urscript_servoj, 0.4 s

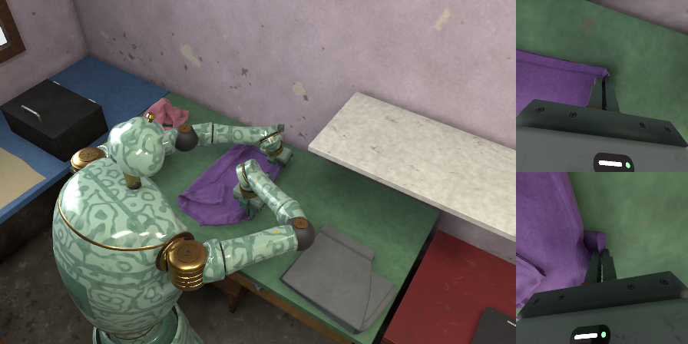R joints 100 27 -93 108 -129 105 36, 479 -79 17, 1 0 -100, 22 -98 0, 5. L joints 101 -6 -97 35 -127 79 35, 736 18 17, 39 2 -92, 20 -98 6, 4. Torso joints 194. Base. Camera -210 -840 1296, 48 50 -72, 72 -69 0
servoj([1.7517, 0.4738, -1.6189, 1.8821, -2.2503, 1.8266, 0.6205]) # right
rq_move(243) # right
servoj([1.7590, -0.1104, -1.6880, 0.6042, -2.2201, 1.3788, 0.6149]) # left
rq_move(246) # left
set_torso([0.194])
set_base([0.000, 0.000, 0.0000])

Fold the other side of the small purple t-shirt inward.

servoj([1.7293, 0.5888, -1.5454, 1.9238, -2.1758, 1.7776, 0.5663]) # right
rq_move(239) # right
servoj([1.7717, -0.0784, -1.6867, 0.6653, -2.2222, 1.3838, 0.6337]) # left
rq_move(241) # left
set_base([0.000, 0.000, -0.0003])
